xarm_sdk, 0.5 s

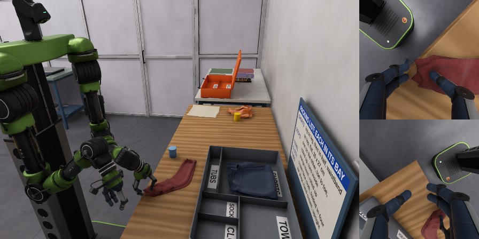R 421 -234 192, 0 0 -100, -91 42 0, 30, tips 0 -24 145, 12 23 147, -12 23 146. L 413 35 21, 2 2 -100, 79 62 3, 40, tips 0 29 145, 12 -28 147, -12 -28 146. Base. Camera 839 -819 849, -23 88 -42, 97 24 -5
right.set_servo_cartesian([420.9, -234.2, 192.2, -179.8, -0.1, -114.5])
right.set_gripper_position(204)
right.move_thumb(0.0, -24.3, 145.3)
right.move_index(11.5, 23.2, 146.6)
right.move_middle(-11.5, 23.0, 146.4)
left.set_servo_cartesian([413.2, 35.3, 20.8, 178.3, 0.1, 128.0])
left.set_gripper_position(267)
left.move_thumb(0.0, 28.8, 145.2)
left.move_index(11.5, -28.0, 146.5)
left.move_middle(-11.5, -27.9, 146.2)
base.move(0.0, 0.0, 0.0)

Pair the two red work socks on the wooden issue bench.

right.set_servo_cartesian([420.9, -234.1, 192.3, -179.8, -0.1, -114.5])
right.move_thumb(0.0, -24.5, 145.3)
right.move_index(11.5, 23.8, 146.4)
right.move_middle(-11.5, 23.7, 146.5)
left.set_servo_cartesian([415.0, 36.2, 19.1, 177.1, 0.1, 127.9])
left.set_gripper_position(211)
left.move_thumb(0.0, 24.8, 145.2)
left.move_index(11.5, -23.0, 146.5)
left.move_middle(-11.5, -23.8, 146.2)
base.move(0.1, 0.1, 0.0)
